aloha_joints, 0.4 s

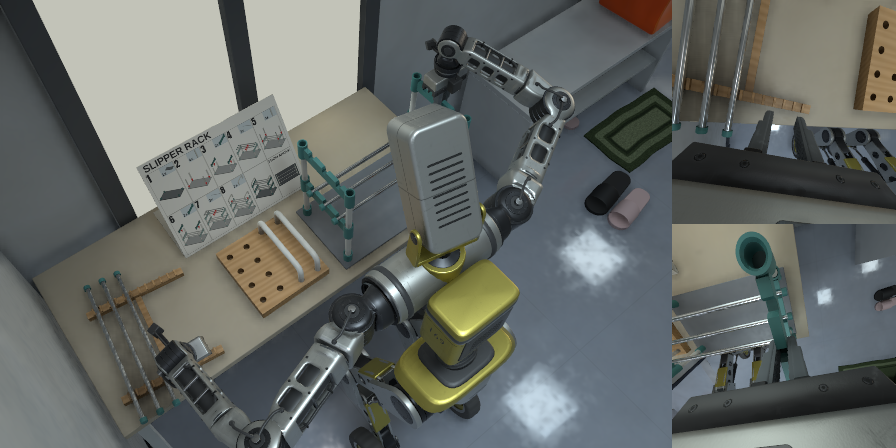R joints 109 67 -87 96 100 -109 30, 418 -369 304, 0 0 -100, 0 -100 0, 12. L joints 88 113 -101 108 101 -60 -15, 297 507 110, 32 -18 -93, -12 -98 15, 30. Torso joints 336. Base. Camera -345 567 1573, 42 -32 -85, -61 -79 0
[1.532, 1.972, -1.767, 1.890, 1.755, -1.040, -0.266, 0.27, 1.903, 1.176, -1.522, 1.674, 1.745, -1.911, 0.528, 0.11, 0.336, 0.000, 0.000, 0.000]

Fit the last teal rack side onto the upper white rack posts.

[1.532, 1.972, -1.767, 1.890, 1.755, -1.040, -0.266, 0.27, 1.903, 1.176, -1.522, 1.674, 1.745, -1.911, 0.528, 0.34, 0.336, 0.000, 0.000, 0.000]
